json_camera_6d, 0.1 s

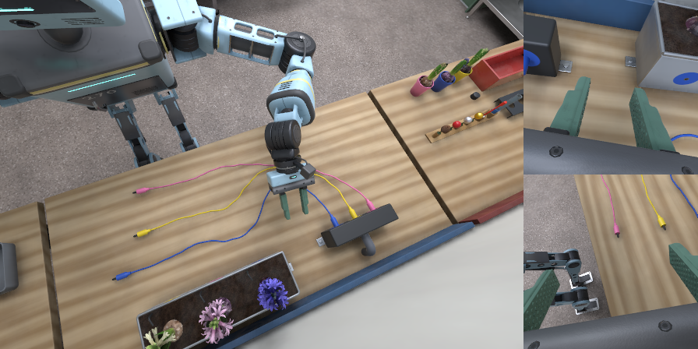R -567 15 441, 67 3 75, 27 92 -27, 110. L 92 100 627, 19 93 30, -96 25 -15, 41. Base. Camera 1562, 6 -33 -94
{"right": {"position": [-0.567, 0.015, 0.441], "rotation": [0.697, -0.379, -0.608, 0.266, 0.925, -0.272], "gripper": 0.110}, "left": {"position": [0.092, 0.100, 0.627], "rotation": [0.214, 0.263, -0.941, -0.957, 0.248, -0.149], "gripper": 0.041}, "base": [0.000, 0.000, 0.000]}

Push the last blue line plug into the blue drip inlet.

{"right": {"position": [-0.567, 0.015, 0.441], "rotation": [0.697, -0.379, -0.609, 0.266, 0.925, -0.272], "gripper": 0.110}, "left": {"position": [0.037, 0.112, 0.619], "rotation": [0.140, 0.278, -0.950, -0.986, 0.127, -0.108], "gripper": 0.041}, "base": [0.000, 0.000, 0.000]}
